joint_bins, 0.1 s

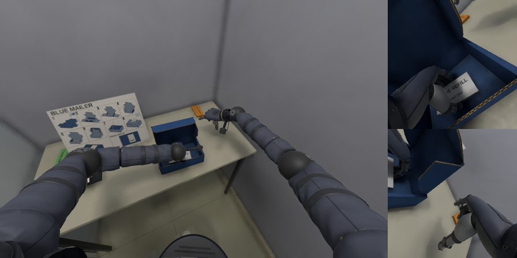R joints 57 14 -57 47 84 -38 -61, 728 -51 122, 34 11 -93, 41 88 25, 72, tips 15 -12 123, 15 106 124, 6 44 74, -10 40 66, -21 39 60. L joints 57 26 -94 87 21 -71 96, 559 105 20, 0 0 -100, -96 -28 0, 54, tips 15 -8 124, 21 -77 125, 4 -77 125, -12 -77 121, -28 -90 109. Torso joints 771. Base. Camera 130 4 703, 69 4 -73, 5 -100 0

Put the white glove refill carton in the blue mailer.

128 128 128 128 128 128 128 191 128 128 128 128 128 128 128 128 128 128 128 128 128 128 128 128 128 128 127 128 129 128 105 128 128 128 128 128 128 128 128 128 128 128 128 128 128 128 128 128 128 128
